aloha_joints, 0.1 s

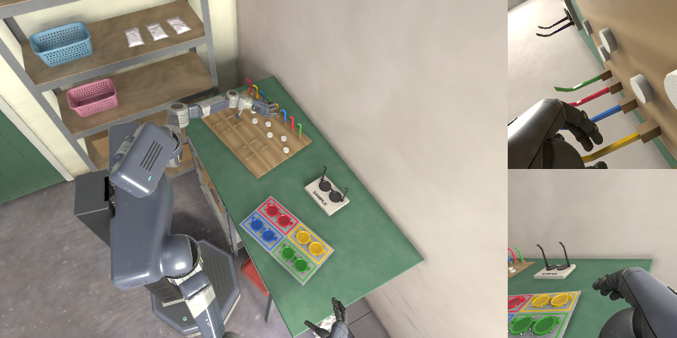R joints 70 63 -54 43 118 -97 -38, 480 -423 130, -10 80 -59, 91 31 27, 96, tips 15 -12 123, 21 106 124, 4 106 125, -13 107 122, -28 104 102. L joints 74 70 -92 44 -13 49 -4, 629 546 97, 94 26 -23, -26 96 0, 19, tips 15 -30 124, 24 -64 125, 6 -64 125, -10 -40 66, -21 -39 60. Torso joints 576. Base. Camera 214 -544 1274, 14 53 -83, 97 -26 0
[1.288, 1.224, -1.607, 0.773, -0.227, 0.850, -0.064, 0.20, 0.015, -0.030, 0.124, 0.024, -0.064, 0.125, 0.006, -0.064, 0.125, -0.010, -0.040, 0.066, -0.021, -0.039, 0.060, 1.228, 1.101, -0.942, 0.744, 2.065, -1.702, -0.659, 1.00, 0.015, -0.012, 0.123, 0.021, 0.106, 0.124, 0.004, 0.106, 0.125, -0.013, 0.107, 0.122, -0.028, 0.104, 0.102, 0.576, 0.000, 0.000, 0.000]

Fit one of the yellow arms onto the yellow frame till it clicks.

[1.288, 1.223, -1.607, 0.773, -0.227, 0.849, -0.064, 0.13, 0.015, -0.033, 0.124, 0.024, -0.060, 0.125, 0.006, -0.059, 0.125, -0.010, -0.040, 0.066, -0.021, -0.039, 0.060, 1.227, 1.101, -0.942, 0.743, 2.065, -1.701, -0.659, 1.00, 0.015, -0.012, 0.123, 0.021, 0.106, 0.124, 0.004, 0.106, 0.125, -0.013, 0.107, 0.122, -0.028, 0.104, 0.102, 0.576, 0.000, 0.000, 0.000]
